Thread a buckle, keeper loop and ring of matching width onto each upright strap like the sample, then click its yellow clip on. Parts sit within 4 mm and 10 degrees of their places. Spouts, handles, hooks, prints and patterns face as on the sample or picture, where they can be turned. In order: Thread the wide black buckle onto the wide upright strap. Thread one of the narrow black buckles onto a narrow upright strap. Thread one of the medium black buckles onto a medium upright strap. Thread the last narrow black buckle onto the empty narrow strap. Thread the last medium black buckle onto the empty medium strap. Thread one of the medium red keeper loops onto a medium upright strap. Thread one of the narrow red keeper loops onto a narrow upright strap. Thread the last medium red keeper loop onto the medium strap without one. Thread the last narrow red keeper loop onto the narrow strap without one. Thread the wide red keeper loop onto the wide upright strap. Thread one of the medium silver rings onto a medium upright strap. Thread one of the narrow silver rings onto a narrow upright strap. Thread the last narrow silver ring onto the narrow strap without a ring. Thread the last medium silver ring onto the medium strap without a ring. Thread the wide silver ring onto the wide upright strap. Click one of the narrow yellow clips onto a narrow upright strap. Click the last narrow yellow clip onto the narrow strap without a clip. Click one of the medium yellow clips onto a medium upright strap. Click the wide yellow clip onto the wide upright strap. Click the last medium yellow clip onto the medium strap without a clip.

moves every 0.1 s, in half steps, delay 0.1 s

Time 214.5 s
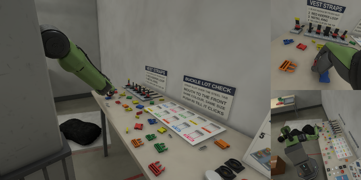C518 R445598529488593536594500533010t515529624i515563625m506544567r490541559e455549433

R501456497e500458500
R500464500e500462500
R500482500m500501498r500501499e500478500
hold
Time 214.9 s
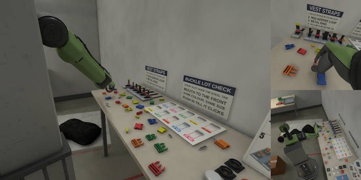C518 R445589529488593536594500534010t515529624i515564625m506544564r490542557e455540433

hold
hold
R500498500
hold
R500486500
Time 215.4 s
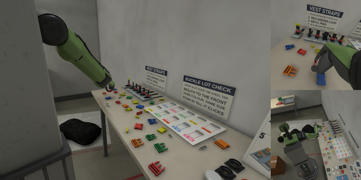C518 R445589529487593536594500534011t515529624i515564625m506545562r490543556e455539433

R500470500501502497500
R507448496500508496500
R516430492501518493500
R535430485500534496500
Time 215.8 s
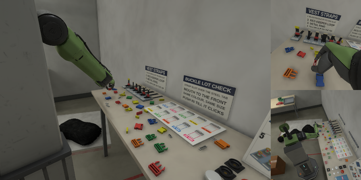C518 R446582528490593536595498531011t515529624i515564625m506545562r490543556e456538434

R552446474499552498500
R560466467498562501500
R559486461498566501500
R553494459502560499500
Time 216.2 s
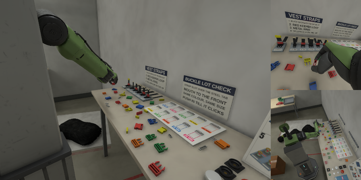C518 R457570523505593537600497496011t515529624i515564625m506545562r490543556e457533438

R545494461503552496500
R533496468501540497500
R521496476499528498500
R511498486499516498500
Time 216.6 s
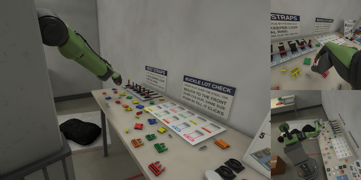C518 R467569516520592533590496458011t515529624i515564625m506545562r490543556e456531440

hold
hold
hold
B502500499
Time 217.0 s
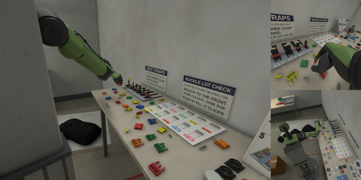C518 R469569514523592532587495451011t515529624i515564625m506545562r490543556e456530441

B508500495
B517500491
B525500486
B531500483
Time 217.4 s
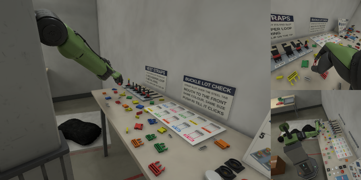C518 R469569516523592531586495450011t515529624i515564625m506545562r490543556e455530443

B538499479
R500498500 B544499475
B550499472
B555499470
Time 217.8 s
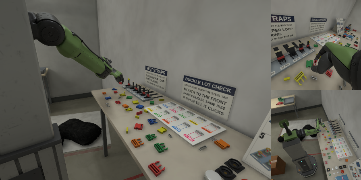C518 R470569525525592530583495444011t515529624i515564625m506545562r490543556e452530452

R499502503 B560498466
B563498464
R502500499 B566498463
B568498462
